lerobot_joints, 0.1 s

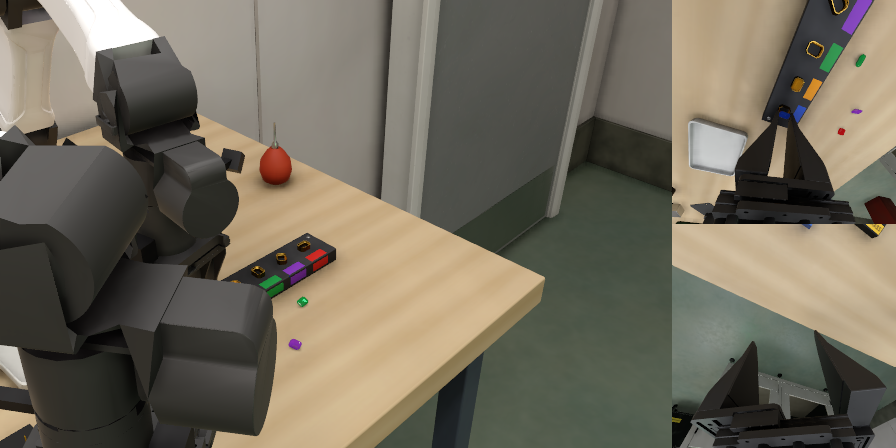R joints 1 26 72 83 89 -2, 397 -295 972, -3 2 -100, -5 100 2, 75. L joints 41 30 85 65 91 -72, 381 77 891, 2 1 -100, 92 -40 1, 14. Camera 604 -558 1400, -11 84 -54, 99 14 2
{"right_j1.pos": 0.6, "right_j2.pos": 26.2, "right_j3.pos": 72.2, "right_j4.pos": 83.1, "right_j5.pos": 89.0, "right_j6.pos": -2.0, "right_grip.pos": 100, "left_j1.pos": 41.4, "left_j2.pos": 30.3, "left_j3.pos": 84.6, "left_j4.pos": 64.8, "left_j5.pos": 91.3, "left_j6.pos": -72.0, "left_grip.pos": 19}

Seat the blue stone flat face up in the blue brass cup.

{"right_j1.pos": 0.6, "right_j2.pos": 26.2, "right_j3.pos": 72.2, "right_j4.pos": 83.1, "right_j5.pos": 89.0, "right_j6.pos": -2.0, "right_grip.pos": 100, "left_j1.pos": 41.4, "left_j2.pos": 30.7, "left_j3.pos": 84.6, "left_j4.pos": 64.8, "left_j5.pos": 91.3, "left_j6.pos": -72.0, "left_grip.pos": 18}
